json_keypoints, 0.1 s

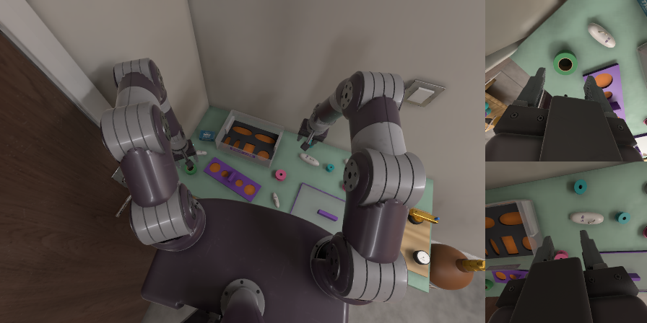R 532 -116 943, 18 3 -98, -9 -99 -5, 48. L 346 351 867, 0 -1 -100, 59 -81 0, 69. Base. Camera 4 17 1722, 42 11 -90, 25 -97 0
{"right": {"points": [510.4, -120.1, 1060.9, 535.4, -82.4, 944.7, 529.1, -149.6, 941.2]}, "left": {"points": [345.9, 351.3, 987.4, 371.7, 314.6, 867.6, 319.3, 386.6, 867.3]}, "base": [0.0, 0.0, 0.000]}

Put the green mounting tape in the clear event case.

{"right": {"points": [541.1, -145.4, 1033.5, 574.0, -109.8, 918.7, 566.5, -176.9, 915.6]}, "left": {"points": [344.5, 350.9, 984.3, 371.6, 316.1, 864.2, 317.6, 386.8, 864.5]}}
